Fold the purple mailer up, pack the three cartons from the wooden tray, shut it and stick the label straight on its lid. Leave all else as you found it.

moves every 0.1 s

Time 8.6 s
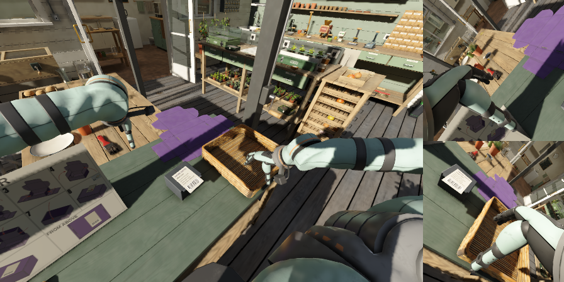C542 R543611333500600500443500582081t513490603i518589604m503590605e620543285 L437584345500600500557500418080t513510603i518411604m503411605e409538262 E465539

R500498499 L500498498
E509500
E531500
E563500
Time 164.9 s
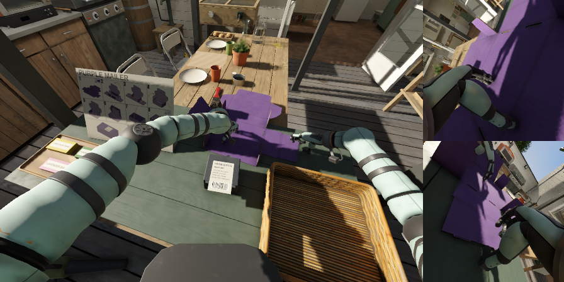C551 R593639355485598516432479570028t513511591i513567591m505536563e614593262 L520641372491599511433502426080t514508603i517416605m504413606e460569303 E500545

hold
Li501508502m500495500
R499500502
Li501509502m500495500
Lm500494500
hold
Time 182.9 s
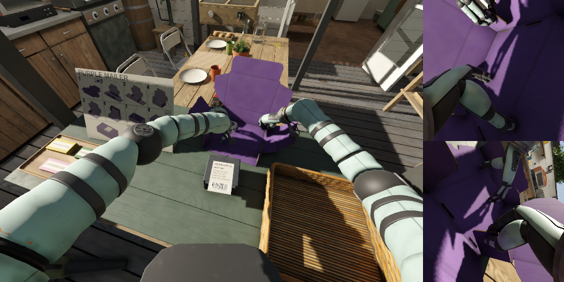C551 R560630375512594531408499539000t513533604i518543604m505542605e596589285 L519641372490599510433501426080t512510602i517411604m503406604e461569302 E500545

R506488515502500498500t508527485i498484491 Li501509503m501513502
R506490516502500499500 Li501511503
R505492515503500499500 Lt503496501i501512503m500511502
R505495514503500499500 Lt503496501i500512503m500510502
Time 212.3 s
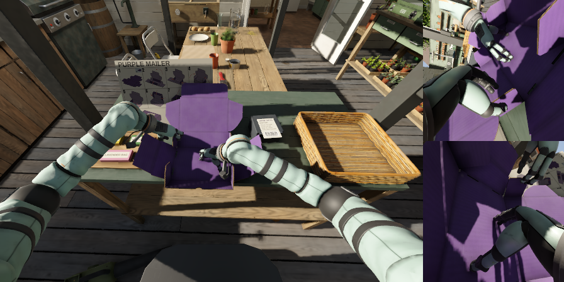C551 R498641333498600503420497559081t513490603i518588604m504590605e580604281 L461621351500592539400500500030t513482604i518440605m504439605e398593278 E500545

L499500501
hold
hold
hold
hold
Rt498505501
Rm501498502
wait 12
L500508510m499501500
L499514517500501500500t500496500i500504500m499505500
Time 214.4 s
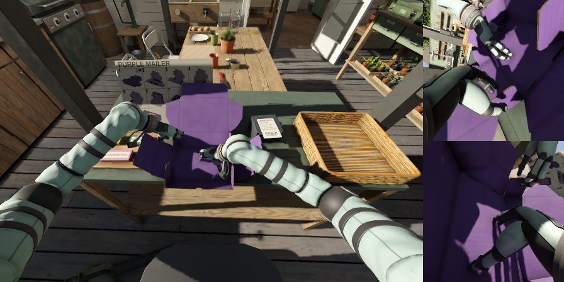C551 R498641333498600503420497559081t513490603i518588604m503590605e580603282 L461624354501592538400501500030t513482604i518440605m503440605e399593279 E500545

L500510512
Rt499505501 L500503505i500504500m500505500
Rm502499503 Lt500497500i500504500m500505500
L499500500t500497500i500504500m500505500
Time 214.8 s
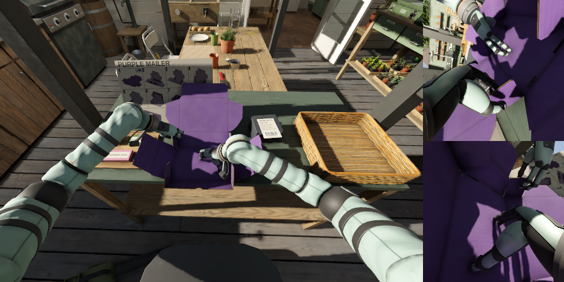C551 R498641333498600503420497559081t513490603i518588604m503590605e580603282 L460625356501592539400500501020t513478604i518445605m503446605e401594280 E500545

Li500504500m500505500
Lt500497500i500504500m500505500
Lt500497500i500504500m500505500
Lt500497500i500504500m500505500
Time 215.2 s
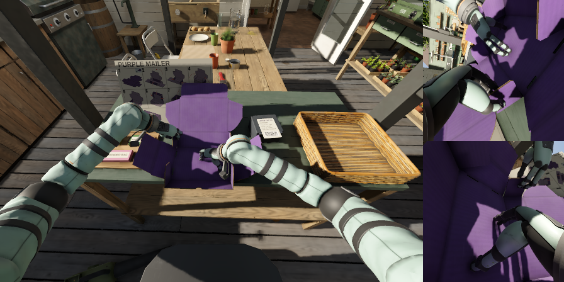C551 R498641333498600503420496559081t513490603i518588604m503590606e580604281 L460625356501592539400500501011t513475604i518450605m503452605e401594280 E500545

Rm502499501 Lt500497500i500504500m500505500
L499500500t500497500i500504500m500505500
L500501494499500500500t500496500i500505500m500504500
L501502487498500500500i500505500
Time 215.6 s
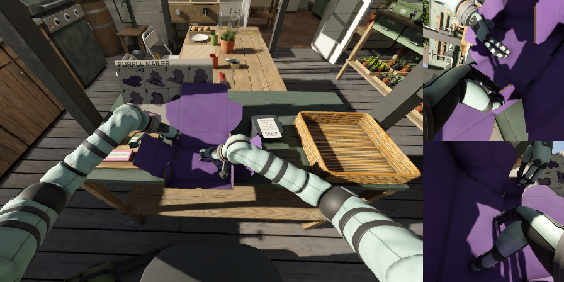C551 R498641333498600503420497559081t513490603i518588604m504590605e580603281 L461626353501593538400500501003t513472604i518454605m503457606e401594279 E500545

L502504483497500500500t500496501i500505500
L501507482496500500500t501491497i500506497m501504497
L500509483497500500500t502480491i499512493m501508495
L499511485497500500500t504472485i498516490m501511493
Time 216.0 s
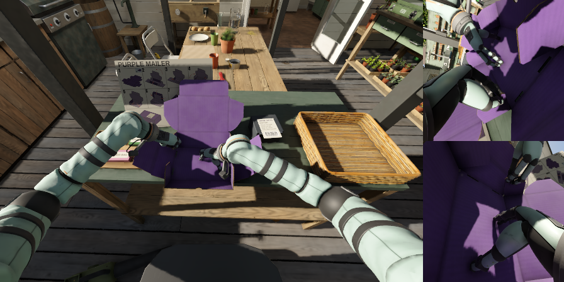C551 R498641333498600503420497559081t513490603i518588604m504590605e580603281 L461629346500594534400500501000t512469604i518458604m503458605e398596275 E500545

L499510488497500500500m501510495
L499510490497500499500m501511495
L499509492
L499508494t506474486
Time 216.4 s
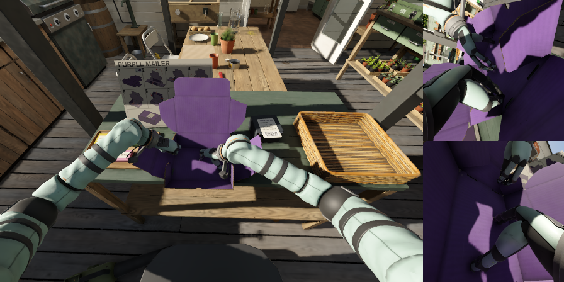C551 R498641333498600503420497559081t513490603i518588604m504590605e580603281 L461633342501595532400501501000t511468603i518459604m502459605e397597272 E500545

L499506497
hold
Rt498505501m501498502
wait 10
Lt507473486i498515492
hold
hold
hold
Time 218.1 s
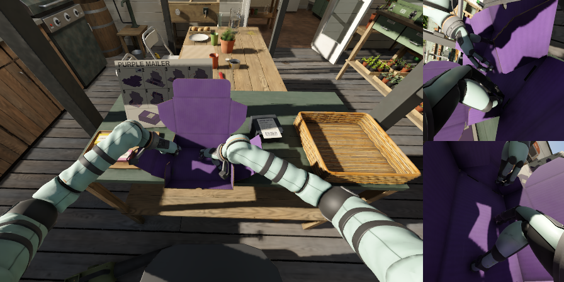C551 R498641333498600503420497559081t513490603i518588604m503590605e580603281 L461634341501595532400501501000t512468603i517459604m502459605e397598271 E500545

hold
hold
hold
hold
hold
hold
hold
hold
hold
hold
hold
Lt508473486m503512493
hold
hold
hold
Rm501499502
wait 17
Rt498505501
Lt508472485i499514492
hold
hold
hold
hold
hold
Li499513493
hold
hold
Li498514493
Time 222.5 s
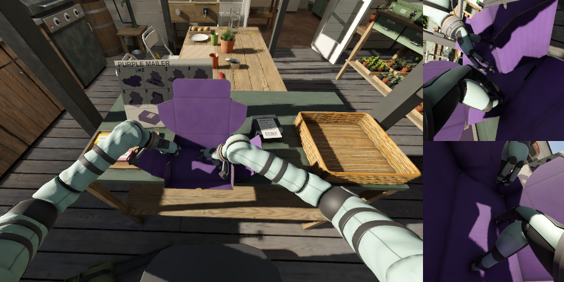C551 R498641333498600503420497559081t513490603i518588604m503590605e580603281 L461634341501595532400501501000t512468603i519459604m502459605e397598271 E500545

hold
hold
hold
L499503498500500500500
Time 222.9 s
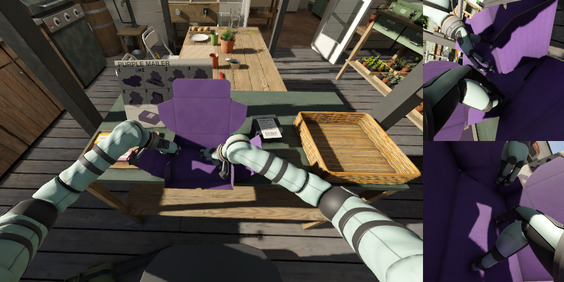C551 R498641333498600503420497559081t513490603i518588604m503590605e580603281 L461634341501595532400501501000t512468603i516459604m502459605e397598271 E500545

L500506497501500500500
L500508496
L499509496499500500500
L499509497498500500500
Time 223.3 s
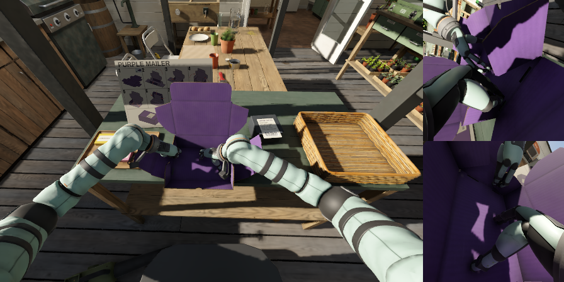C551 R498641333498600503420497559081t513490603i518588604m503590605e580603282 L461636340501594533400501501000t512468603i516458604m502459604e397600269 E500545

L499508498
L499507499498499500500
L499506500
L499505500499500500500
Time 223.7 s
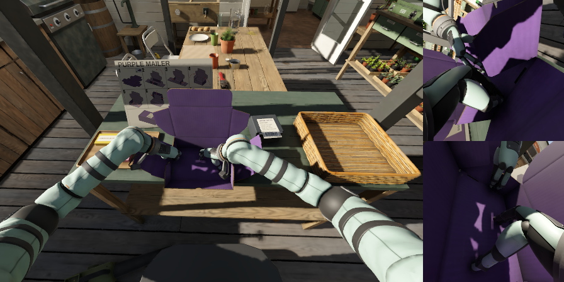C551 R498641333498600503420497559081t513490603i518588604m503590605e580603282 L461639339501595532400501501000t513468603i516459604m502459604e397600269 E500545

hold
hold
hold
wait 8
Lt506472485i500513493m502511494
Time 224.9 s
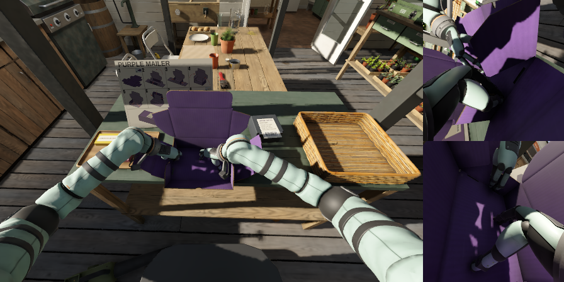C551 R498641333498600503420497559081t513490603i518588604m503590605e580603282 L461640339501595532400501502000t513468603i516458604m502459604e397601269 E500545

hold
Rm502498502
hold
hold
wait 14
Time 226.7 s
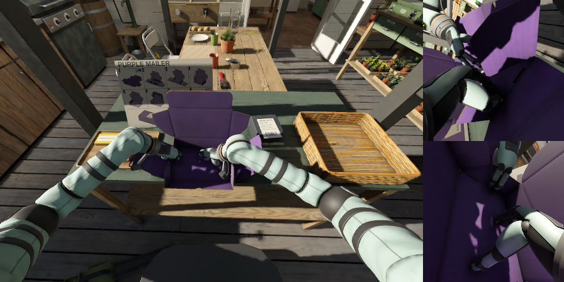C551 R498641333498600503420497560081t513490603i518588604m504590605e580603281 L461640339501595532400501501000t513468603i517458604m504459604e397601269 E500545

R501494500
R501476500
R499460500t500499500m500499500
R501456497499500500500t501496500m499501499
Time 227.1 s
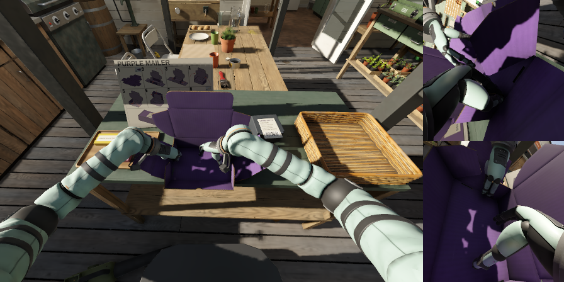C551 R498630332500600500419500559081t511493604i518588604m505588607e581599284 L462640338501595531400501501000t513468603i517458604m504459604e397600267 E500545

R505464497498503501500
R507474498496507503500t501497500m499501499e505493503
R507484499494510506500t501499500
R506491499492513507500
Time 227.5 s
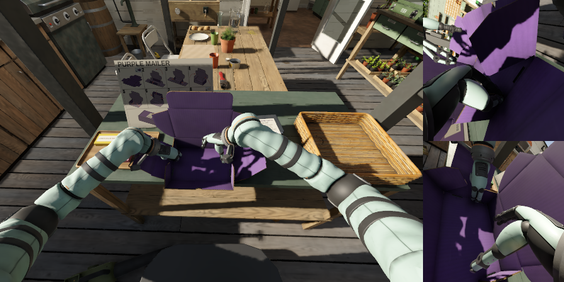C551 R501620332493600494427499569081t512489603i518588604m504589606e584596286 L462640338501595531400501502000t513468603i517458604m504459605e397600267 E500545

R505494499492514508500
R505495499492514508500
R506494499492515508500
R507495498492515507500
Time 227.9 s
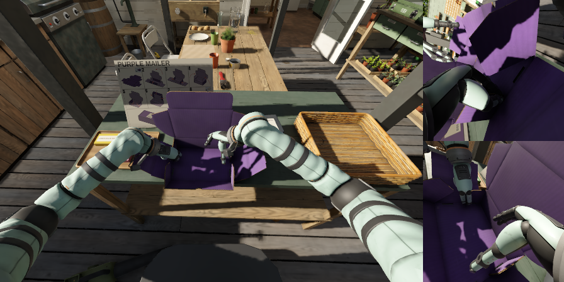C551 R503618331479597485444501583081t513489603i518588604m504590605e586597283 L462640338501595531400501501000t513468603i517458604m504459605e397600267 E500545

R507495499492514507500
R507495499492514508500
R507495498493514508500
R507496498493514508500
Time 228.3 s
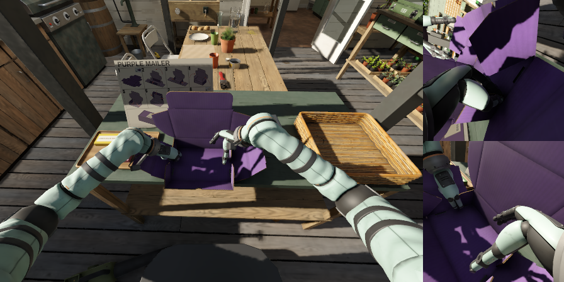C551 R505616331464591480463506593081t513489603i518588604m504590605e589599280 L462640338501595531400501502000t513468603i517458604m504459605e397600267 E500545

R508496498492514508500
R507495498492514508500
R507496497492515507500e502507491
R507496497492515507500e502507490
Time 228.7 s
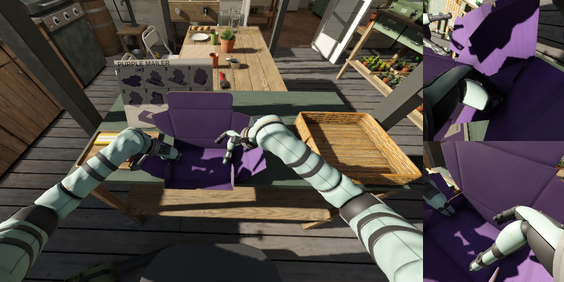C551 R508614330449583479483515597081t513489603i518588604m504590605e591601276 L461640338501595531400501501000t513468603i517458604m504459605e397600267 E500545

R507496498492514508500e503506491
R508496498492514508500e503505492
R508495497492514507500
R507495497493514507500
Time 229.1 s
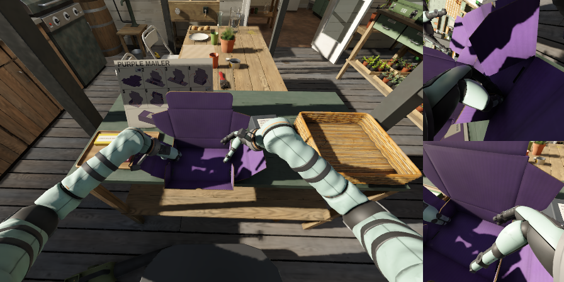C551 R511612329435574482502526597081t513489603i518588604m504590605e593604273 L461640338501595531400501501000t513468603i517458604m504459605e397600267 E500545

R506496497493514508500
R507496497492514508500
R507495497492514508500
R506496498493513507500
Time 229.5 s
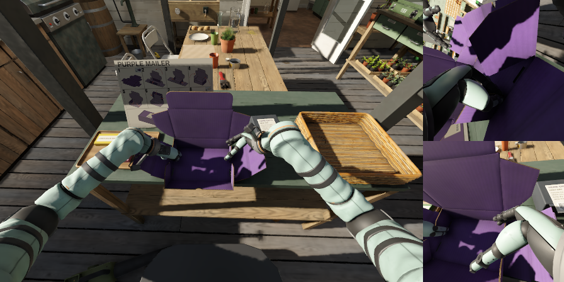C551 R514610329424563489518538591081t513489603i518588604m504590605e594606269 L461640338501595531400501501000t513468603i517458604m504459605e397600267 E500545

R503497498495508504500 Li499512494
R501498499
R500499500500501500500
R500499499
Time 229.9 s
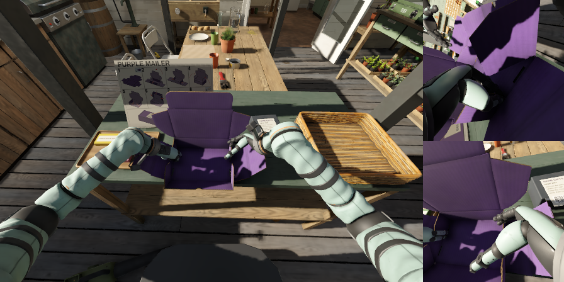C551 R514610329421561491522541588081t513489603i518588604m504590605e595606268 L462640338501595531400501501000t513468603i518458604m504459605e397600267 E500545

hold
hold
Rt500497499i500504498m500502499
Rt500491496i500512494m500507496
Rt499485491i500517489m500514491
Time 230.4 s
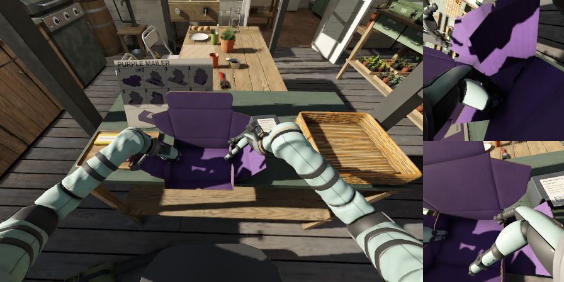C551 R514610329422561491522541588081t512487602i518590604m504592604e595606268 L461640338501595531400501501000t513468603i518458604m504459605e397600267 E500545

Rt500483487i500519486m500514490
Rt500487490i500513489m500514490
Rt500493493m500509493
Rt500497497
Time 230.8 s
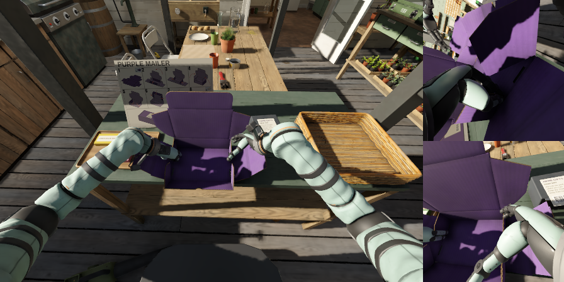C551 R514610329422561491522541588081t512470590i518609590m504609592e595606268 L461640338501595531400501501000t513468603i518458604m504459605e397600267 E500545

hold
R500501499501499500500m500501499
R499511498506497499500
R498522496511496498500
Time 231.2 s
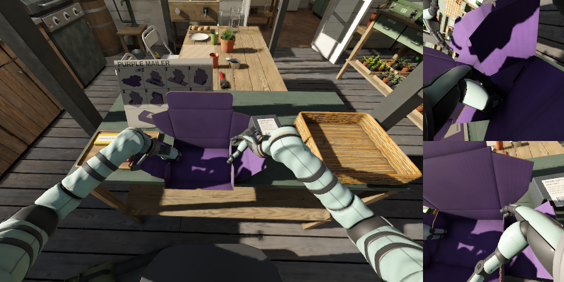C551 R514614329422563493520535591081t512469589i518610590m504610591e594608265 L462640338501595531400501501000t513468603i518458604m504459605e397600267 E500545

R498523495512497498500
R499519496510499498500
R499516498507500498500
R498514499506501498500
